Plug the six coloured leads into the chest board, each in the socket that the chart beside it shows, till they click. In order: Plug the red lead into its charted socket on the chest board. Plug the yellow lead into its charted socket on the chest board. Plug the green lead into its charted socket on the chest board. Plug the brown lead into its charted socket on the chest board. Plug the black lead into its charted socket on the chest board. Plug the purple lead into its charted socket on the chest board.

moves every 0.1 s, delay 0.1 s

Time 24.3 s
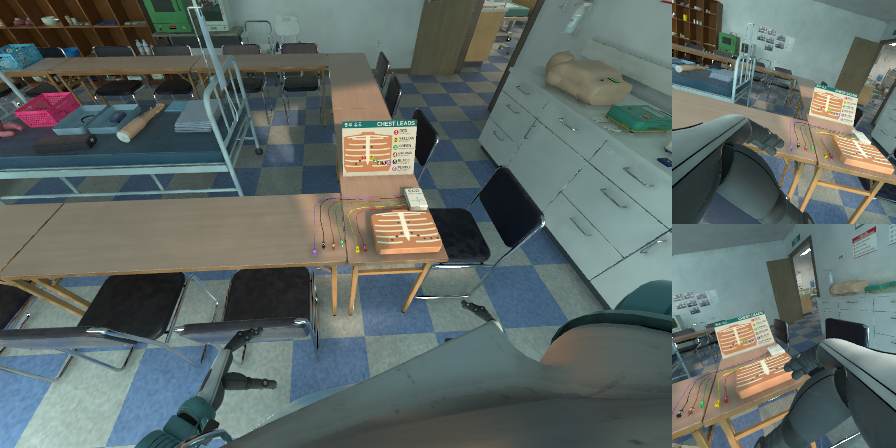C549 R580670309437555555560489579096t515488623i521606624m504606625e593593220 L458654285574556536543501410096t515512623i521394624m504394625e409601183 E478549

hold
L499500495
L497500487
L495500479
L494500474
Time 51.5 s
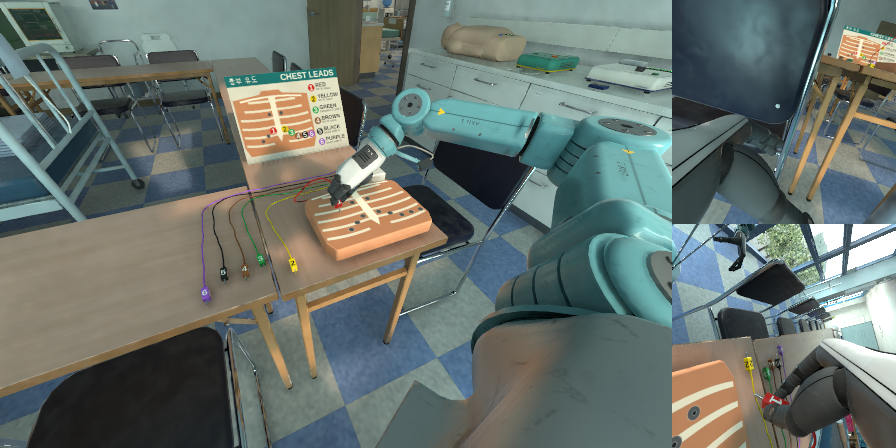C542 R500583362459587527432491427002t518535624i516557625m506545563e591542328 L468655217551556565578501438096t515512623i521394624m504394625e461582117 E452542

R519504512514496512500e517513481
R519506512514496512500e514515483
R519508513514496512500
R519511513512496511500
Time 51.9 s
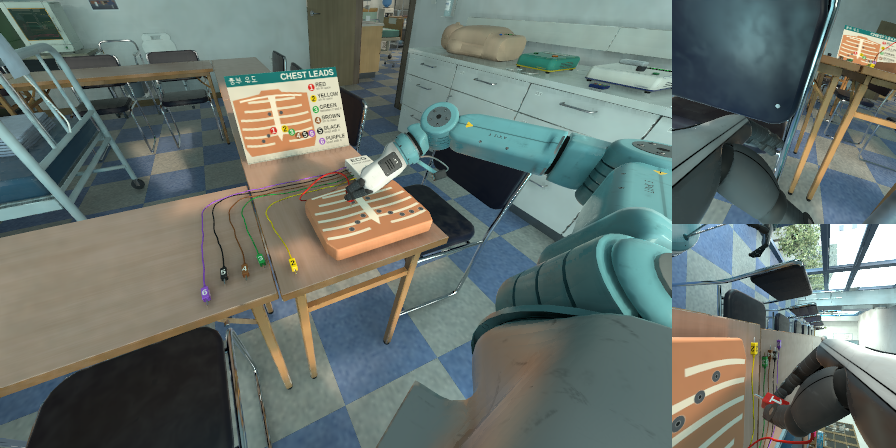C542 R508583368443571541438495422002t518535624i516557625m506545563e599546320 L468654217551556565578501438096t515512623i521394624m504394625e461582117 E452542

R518515512510497508500
R514520510507498505500
R511522507
R506519505t500518494
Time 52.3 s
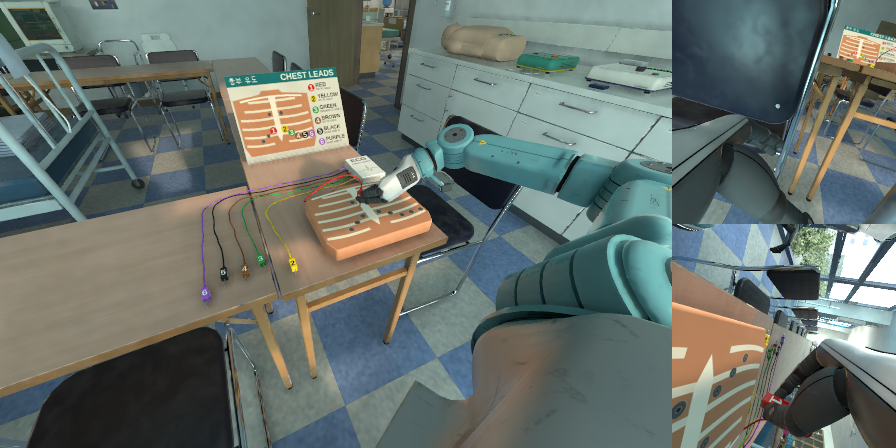C542 R515590373433557547442499419002t518535624i516557625m506545563e601550316 L468655217551556565578501438096t515512623i521394624m504394625e461582117 E452542

R503515503500500500500
R501509501
hold
hold
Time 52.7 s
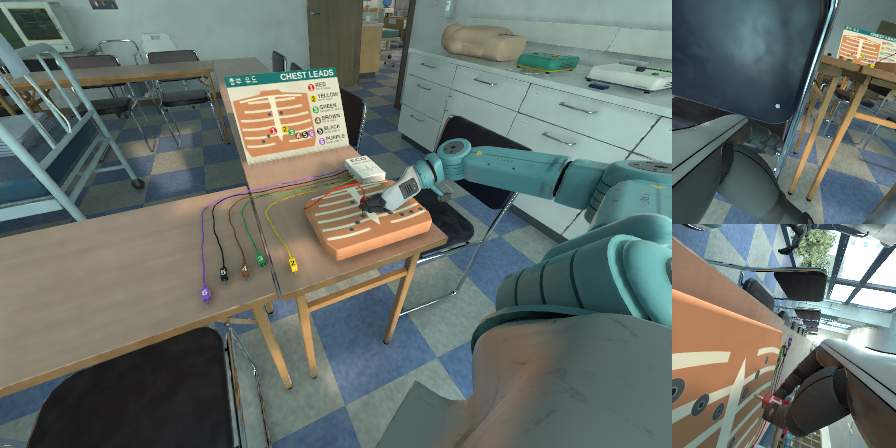C542 R517596375432556548442500418002t517534624i516557625m506545563e601550317 L468655217551556565578501438096t515512623i521394624m504394625e461582117 E452542

hold
R501503501
R502505501
R501505501
R500505500
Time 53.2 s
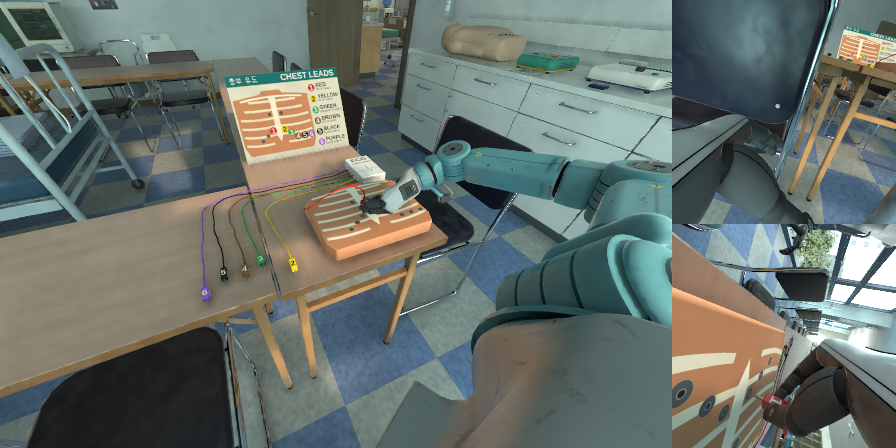C542 R517597375432556548442500418002t517534624i516557625m506545563e600550317 L468655217551556565578501438096t515512623i521394624m504394625e461582117 E452542

R500505500e500495501
R500504500e499495502
R500503500e499497502
hold
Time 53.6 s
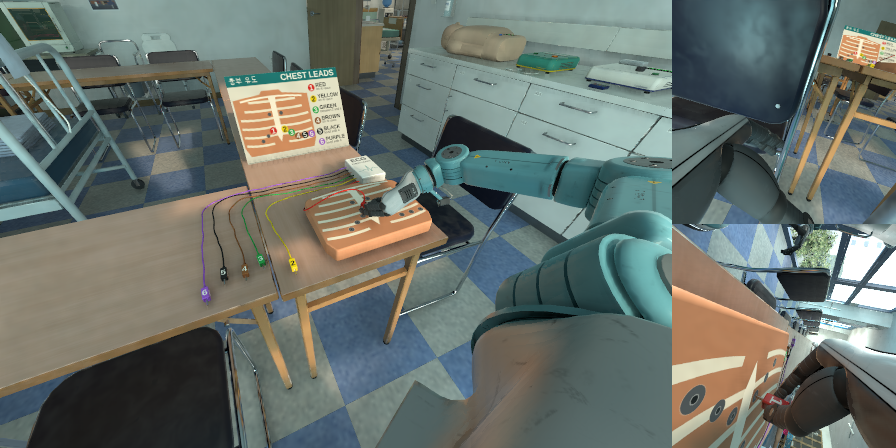C542 R517599375432556548442500418002t517534624i516557625m506545563e600549318 L468655217551556565578501438096t515512623i521394624m504394625e461582117 E452542

hold
hold
R500503499
R500506499
